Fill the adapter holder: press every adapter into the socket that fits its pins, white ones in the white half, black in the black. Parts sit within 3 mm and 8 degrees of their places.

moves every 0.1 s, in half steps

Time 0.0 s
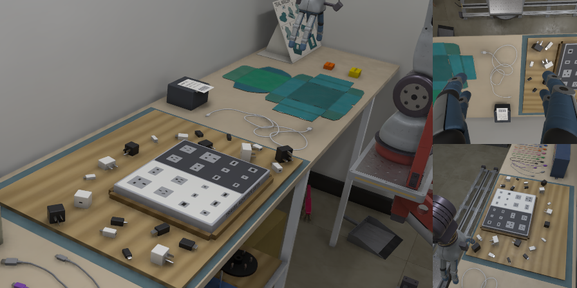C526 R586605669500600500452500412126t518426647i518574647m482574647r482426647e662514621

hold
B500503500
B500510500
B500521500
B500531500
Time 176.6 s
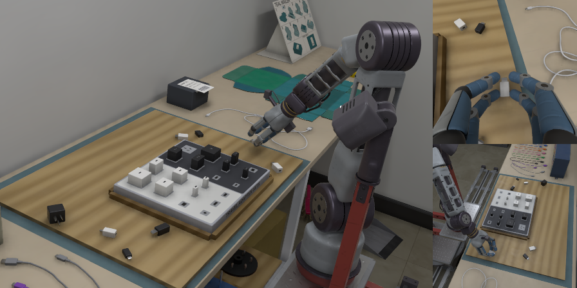C526 R557675636454581536562500579014t518485646i518515647m482516647r482483648e605570539

R478436446492442485500r500503499
R473446431493426479500m500497499r500503499
R466460422494416477500m500497499
R465472418496412476500r500504498
R466482414501410477500
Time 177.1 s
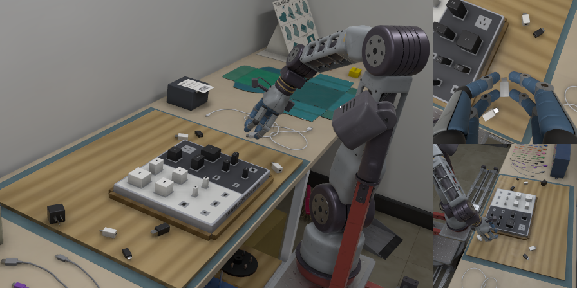C526 R550662617459591501500498600014t518485646i518515647m482516647r482483647e608570534

R466488412504408476500
R468490411509408477500m500497498
R472494410512410481500m500496498r500504498
R474498410514410482500
R476502411519410485500r500505499
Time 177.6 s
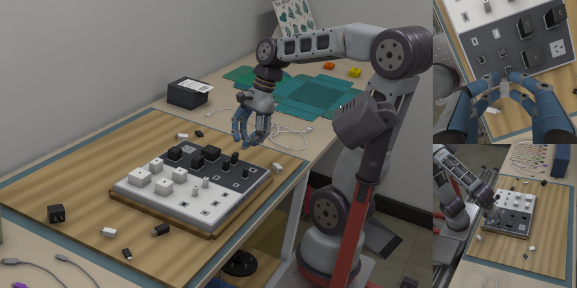C526 R543660593486598487425498566014t518485646i518515647m482516647r482484646e613571534

R478502411520410489500
R480504412523410492500
R481508416524410496500
R486508419523412501500
R487512421521412503500
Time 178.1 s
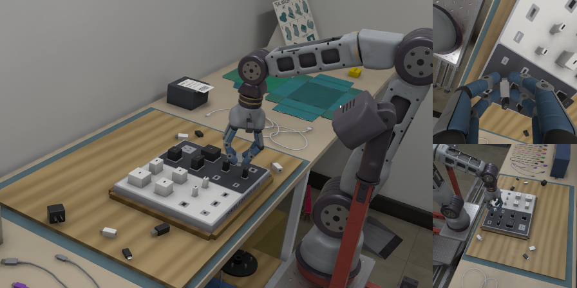C526 R538662570497600504401497488014t518485646i518515647m482516647r482484647e625572536

R487514423520412507500r500505498
R486518427519412512500
R487518437516422515500m500495498
R488520451512436514500r500505498
R491518465507452511500
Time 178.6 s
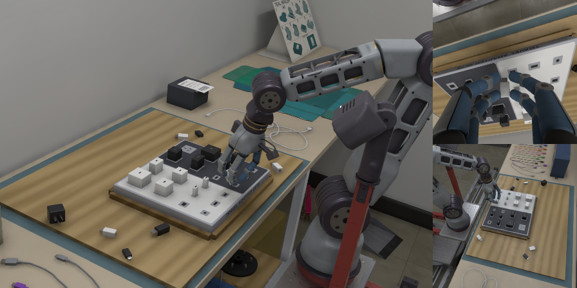C526 R534667553480597514436498423014t518485646i518515647m482516646r482484647e636575544

R494518477503468505500
R497514486501482504500m500494499r500506499
R499510494500492502500
hold
R500502500r500506498
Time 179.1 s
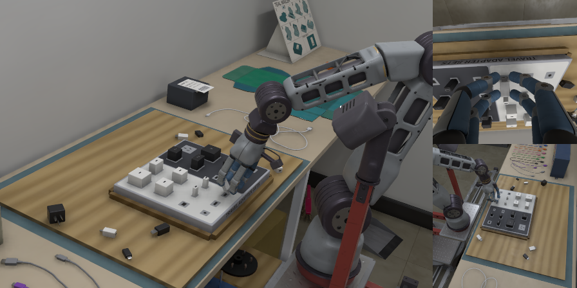C526 R533670549475596512450498413014t518485646i518515647m482516647r482484647e637575545

Rm500494498
hold
hold
hold
R497506503m500493497
R491512506
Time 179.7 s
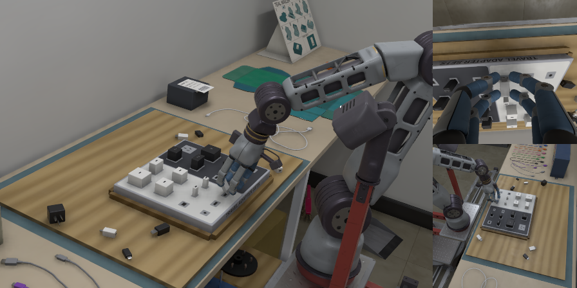C526 R533671550475596512450498414014t518485646i518515647m482516647r482484647e636575545

R489514507r500506497
R491512504
R496508501
R500504500
R504502499498498500500
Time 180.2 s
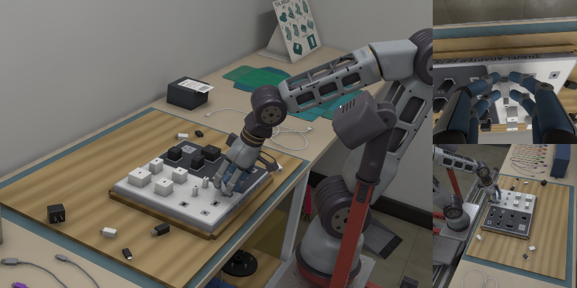C526 R531673550475596512450497414014t518485646i518515647m482516646r482485646e633574545

R507500496
R509500496
R509500496m500493498
R509500496
R509502496r500507499
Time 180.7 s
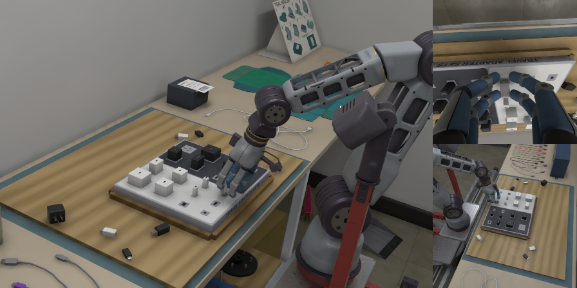C526 R533672549474596511450497413014t518485646i518515647m482516646r482485646e636575545

R509502496500498498500
R507502496
R505502497
hold
Rm500492498
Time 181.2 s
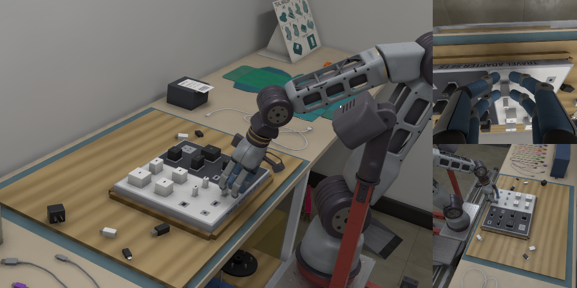C526 R534672549474596511451497413014t518485646i518515647m482516647r482485647e638575545

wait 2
R502504500
R502506500
R502506500
R502508500r500507498
hold
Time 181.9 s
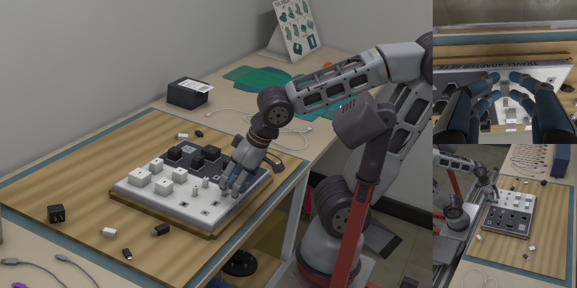C526 R535672549474596511451497413014t518485646i518515647m482516647r482485647e638575545

R502508500
hold
R502508500r500506498
hold
hold
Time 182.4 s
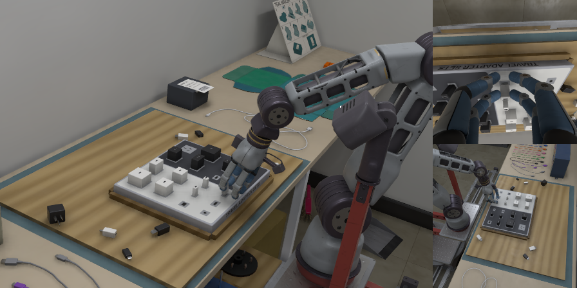C526 R535673549474596511451497413014t518485646i518515647m482515647r482485646e638575546

R502504500t500498500i500503500m500494498r500504498
Rt500494500i500506500m500498498r500500498
R500502502t500495500m500499498r500499499
R500502502m500500499r500498499
R500502500m500501499r500498500
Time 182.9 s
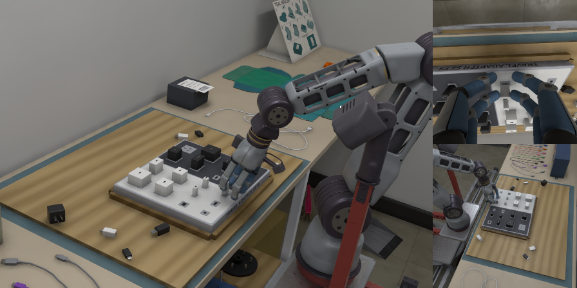C526 R535673549475596511451497413025t518480646i518520647m482516645r482483645e638575545

R500502500500500500500m500501500r500498500
Rm500502500r500497501
Rm500502501
Rm500503501r500498501
hold
Rm500502501
hold
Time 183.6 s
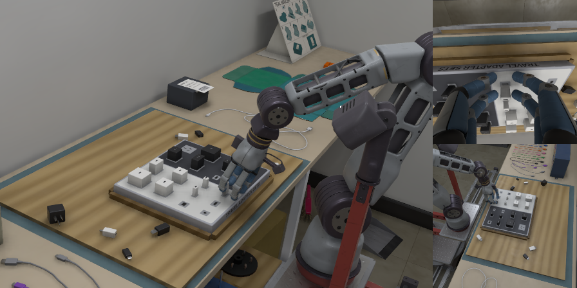C526 R535673549475596511451497413025t518480646i518521647m482520646r482480646e638575545

hold
R500486500500500498500
R498472500497500495500t500501500i500498500m500498500r500501500
R496468501491500480500t500504500i500495500m500495500r500504500
R493474504485500465500m500495500
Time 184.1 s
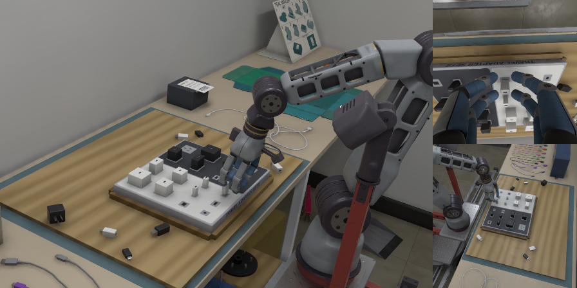C526 R535668549485599506451498413021t518482646i518518647m482518647r482481646e635575544

R493484504488500468500t500504500i500495500m500495500r500504500
R494492501493500481500t500504500i500495500m500495500r500504500
Rt500504500i500495500m500495500r500504500
Rt500504500i500495500m500495500r500504500
Rt500504500i500495500m500495500r500504500
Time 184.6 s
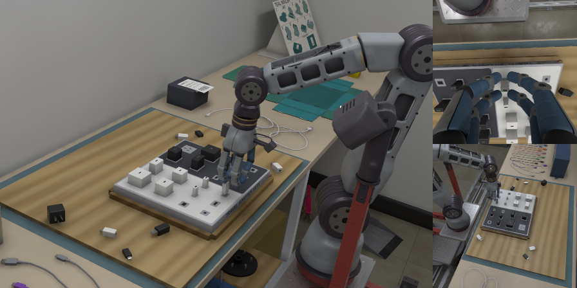C526 R534666549497600502451500413008t518488646i518511647m482511647r482487646e625572543

Rt500504500i500495500m500495500r500504500
Rt500504500i500495500m500495500r500504500
Rt500504500i500495500m500495500r500504500
Rt500504500r500504500
Rt500504500r500504500
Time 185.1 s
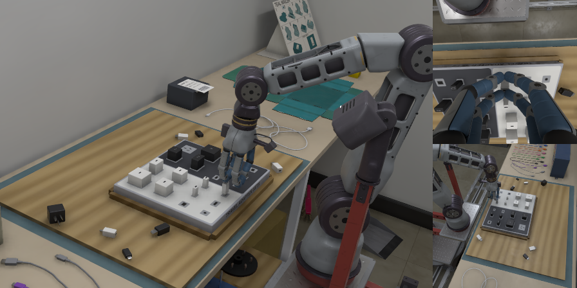C526 R534666549497600502451500413000t518493647i518506647m482506647r482491647e625572543

R500506500t500501500i500497499m500497499r500502500
R500512500t500504498i500492497m500493497r500506498
R500514500t500504498
R500514500
R502516500
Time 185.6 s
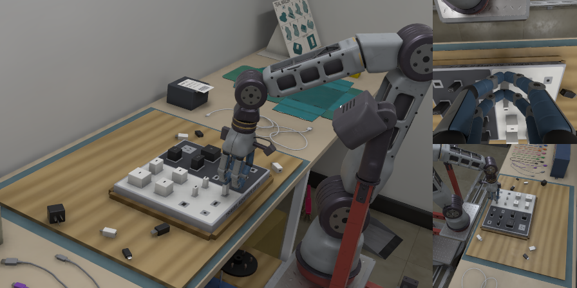C526 R534668549496600502451500413000t518493647i518505647m482504646r482492647e624572543

R502518500
R500520500
R500522502i500494497m500495498
R500522502t500503498
Rr500504499
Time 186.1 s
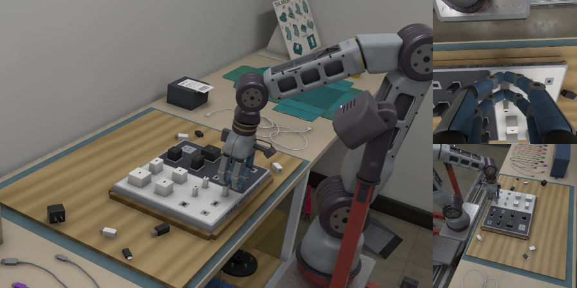C526 R534669549495600502451500413000t518493646i518505647m482505645r482493645e624572543

Rm500496499r500503499
Ri500495497
hold
Rr500503500
Ri500495498m500497500
R500512502t500503499
R500506502r500502500
R500500500i500495498
R500496500
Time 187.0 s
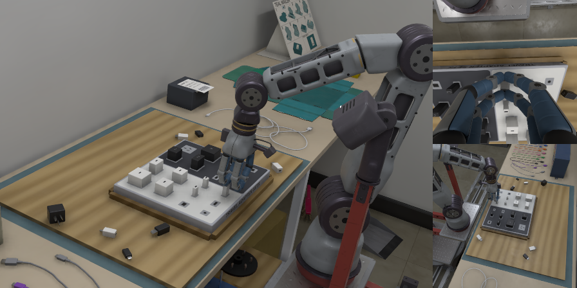C526 R534669549496600502451500413000t518493646i518505647m482505645r482492645e624572543

R493490496500500500500m500497499
R483488490503498505500
R466490479507496513500t500502499
R449492467511494520500i500496498
R427496456513490528500t500500499i500499499m500500499r500501500
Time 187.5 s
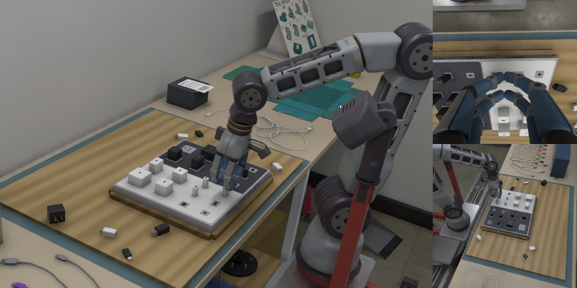C526 R527667545488599507453500412000t518493646i518505647m482505646r482492646e623572545

R413500447516488533500t500498499i500503499m500504500r500498500
R406502443517488537500t500493500i500509500m500510501r500493501
R403504439516486541500t500496501i500506501m500507501r500495501
R403504439515486544500t500494501i500508501m500508501r500494501
R403506439514486542500
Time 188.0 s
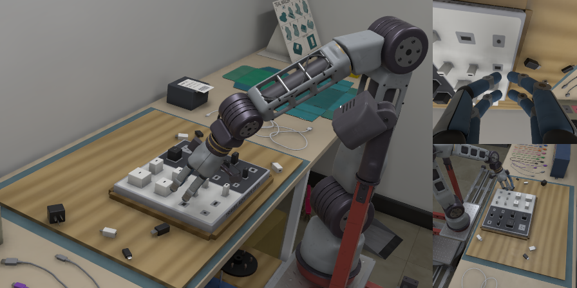C526 R501667530454587518463500407010t518487647i518512647m482513647r482487647e610570546

R408508442514486540500t500494500i500507500m500506500r500494500
R413510447511486538500t500493500i500508500m500508500r500492500
R417512448509488537500t500493500i500507500
R418514450509488537500t500496500
R425516457509488535500
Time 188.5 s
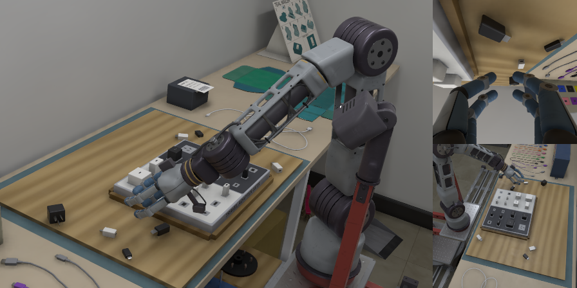C526 R476669516426564520474500403028t518478647i518522647m482522647r482478647e590571537

R438516464507490529500m500499500r500500499
R456516474503494522500m500499500r500501500
R471514484501496514500
R486510493i500499500
R493506498501498504500
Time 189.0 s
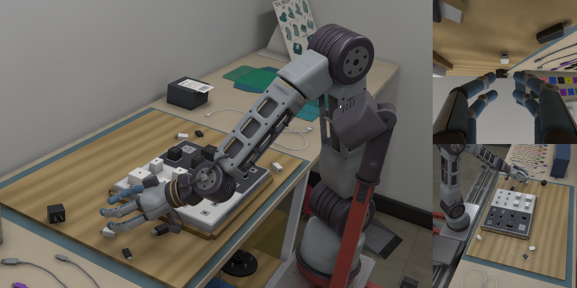C526 R465672509415550517480500402029t518478647i518523647m482522647r482478647e578574530

hold
R500502500
hold
hold
hold
R500516500500502500500t500502500i500497500m500498500r500502500
